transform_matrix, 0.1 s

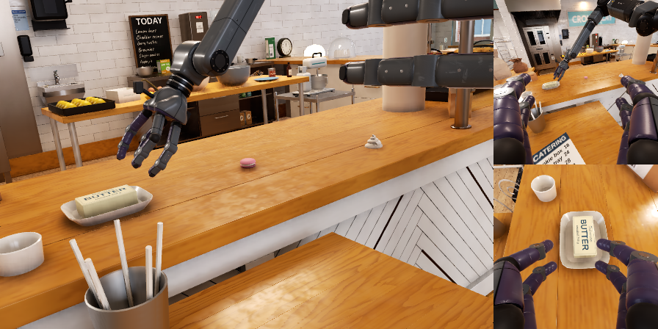R 604 -638 1024, 64 -1 -77, -2 -100 0, 74, tips 22 -47 176, 22 46 176, -22 46 176, -22 -46 176. L 560 41 1243, -25 -97 -7, -96 25 -13, 151, tips 22 88 176, 22 -88 176, -22 -88 176, -22 88 176. Camera 925 255 1268, -54 -79 -29, -81 58 -8
right matrix: 0.767 -0.018 0.641 0.604 -0.016 -1.000 -0.009 -0.638 0.641 -0.004 -0.768 1.024; gripper: 0.074; thumb: 0.022 -0.047 0.176; index: 0.022 0.046 0.176; middle: -0.022 0.046 0.176; ring: -0.022 -0.046 0.176
left matrix: -0.140 -0.959 -0.246 0.560 -0.036 0.254 -0.967 0.041 0.989 -0.127 -0.071 1.243; gripper: 0.151; thumb: 0.022 0.088 0.176; index: 0.022 -0.088 0.176; middle: -0.022 -0.088 0.176; ring: -0.022 0.088 0.176

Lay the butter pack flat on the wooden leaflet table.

right matrix: 0.819 -0.070 0.570 0.636 -0.055 -0.998 -0.043 -0.652 0.571 0.004 -0.821 1.010; gripper: 0.077; thumb: 0.022 -0.048 0.176; index: 0.022 0.048 0.176; middle: -0.022 0.048 0.176; ring: -0.022 -0.048 0.176
left matrix: -0.140 -0.959 -0.247 0.560 -0.036 0.254 -0.966 0.041 0.990 -0.126 -0.070 1.242
